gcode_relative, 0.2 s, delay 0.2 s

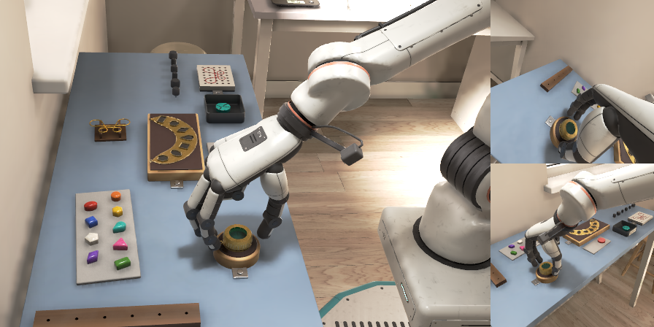R 517 154 48, 0 -1 -100, 98 19 0, 63, tips 21 24 176, 34 108 178, 9 109 178, -14 57 94, -30 55 85. Base. Camera 596 865 684, -9 -81 -57, -100 6 8

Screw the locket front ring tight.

G91 G1 X-0.3 Y-0.1 Z-0.3 A0.0 B0.0 C-0.2 S52.1
M100 (thumb) 0.1 6.8 0.0
M100 (index) -0.1 -7.6 0.0
M100 (middle) -0.2 -7.6 0.0
